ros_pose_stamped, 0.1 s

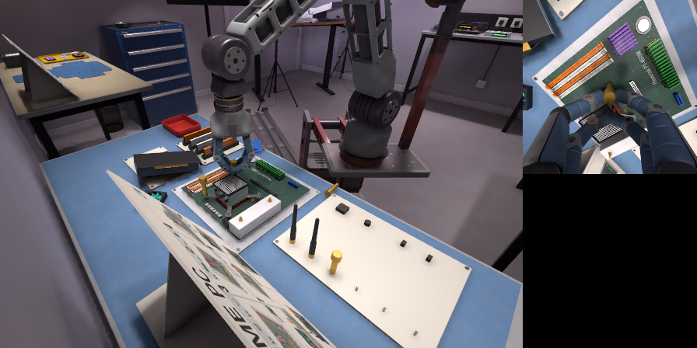R 624 -442 79, 1 0 -100, -19 98 0, 12, tips 18 -14 146, 18 14 146, -18 6 143, -18 -5 143. Base. Camera 1159 -365 439, -81 -1 -59, -1 100 -1
pose: {position: {x: 0.6237, y: -0.4418, z: 0.0786}, orientation: {x: -0.095, y: 0.995, z: -0.001, w: 0.005}}
gripper: {position: 0.0116}
thumb: {thumb_x: 0.0183, thumb_y: -0.0139, thumb_z: 0.1462}
index: {index_x: 0.0184, index_y: 0.0137, index_z: 0.1463}
middle: {middle_x: -0.0184, middle_y: 0.0064, middle_z: 0.1430}
ring: {ring_x: -0.0184, ring_y: -0.0051, ring_z: 0.1430}
base: {forward: 0.0000, left: 0.0000, turn_left: 0.000}

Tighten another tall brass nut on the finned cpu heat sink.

pose: {position: {x: 0.6229, y: -0.4497, z: 0.0786}, orientation: {x: 0.132, y: 0.991, z: -0.002, w: 0.005}}
gripper: {position: 0.0000}
thumb: {thumb_x: 0.0185, thumb_y: -0.0015, thumb_z: 0.1409}
index: {index_x: 0.0184, index_y: -0.0042, index_z: 0.1385}
middle: {middle_x: -0.0184, middle_y: -0.0017, middle_z: 0.1391}
ring: {ring_x: -0.0184, ring_y: 0.0043, ring_z: 0.1383}
